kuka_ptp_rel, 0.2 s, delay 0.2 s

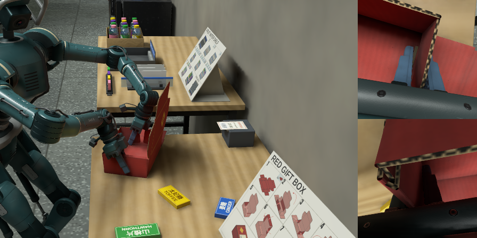R joints 81 33 -105 109 46 -74 88, 489 -113 811, 47 -5 -88, 3 100 -5, 16. L joints 81 27 -102 78 102 -85 51, 448 130 798, -35 -2 -94, -3 100 -1, 14. Torso joints 354. Base. Camera 842 -1582 1682, -11 91 -41, 99 13 4

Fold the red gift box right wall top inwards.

R: PTP_REL {A1 -0.77, A2 -0.36, A3 -0.48, A4 -0.63, A5 -0.96, A6 0.23, A7 0.13}
R: GRIP(23.5)
L: PTP_REL {A1 -0.02, A2 -0.06, A3 0.01, A4 -0.16, A5 0.03, A6 -0.04, A7 -0.10}
